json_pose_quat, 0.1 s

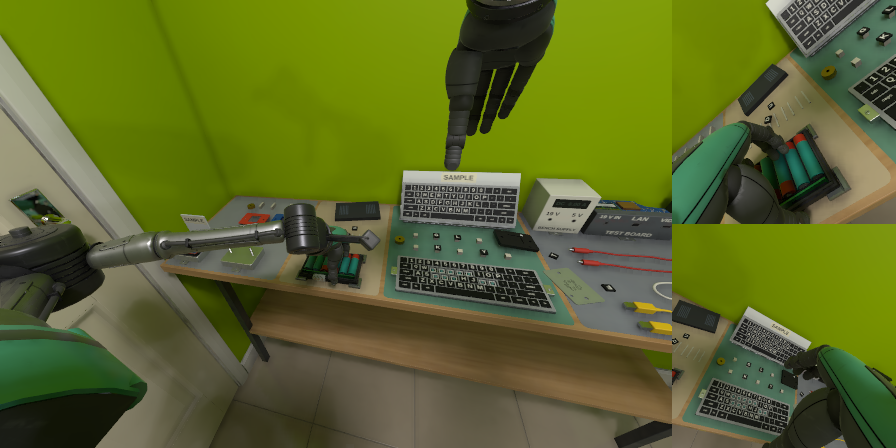R 493 50 339, 0 0 -100, 100 0 0, 96, tips 15 -12 123, 21 106 124, 4 106 125, -13 107 122, -28 104 102. L 499 245 33, 3 1 -100, -98 -21 -3, 69, tips 15 -5 125, 23 -89 126, 6 -89 125, -10 -40 66, -21 -39 60. Base. Camera 165 41 448, 69 41 -60, 45 -89 -9
{"right": {"position": [0.493, 0.050, 0.339], "rotation": [0.001, 0.707, 0.707, 0.001], "gripper": 0.096, "thumb": [0.015, -0.012, 0.123], "index": [0.021, 0.106, 0.124], "middle": [0.004, 0.106, 0.125], "ring": [-0.013, 0.107, 0.122], "little": [-0.028, 0.104, 0.102]}, "left": {"position": [0.499, 0.245, 0.033], "rotation": [0.011, -0.779, 0.627, -0.008], "gripper": 0.069, "thumb": [0.015, -0.005, 0.125], "index": [0.023, -0.089, 0.126], "middle": [0.006, -0.089, 0.125], "ring": [-0.010, -0.040, 0.066], "little": [-0.021, -0.039, 0.060]}, "base": [0.000, 0.000, 0.000]}

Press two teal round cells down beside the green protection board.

{"right": {"position": [0.494, 0.051, 0.338], "rotation": [0.001, 0.707, 0.707, 0.000]}, "left": {"position": [0.498, 0.245, 0.020], "rotation": [0.003, -0.779, 0.627, -0.001], "index": [0.024, -0.089, 0.126], "ring": [-0.010, -0.040, 0.065], "little": [-0.021, -0.039, 0.059]}}
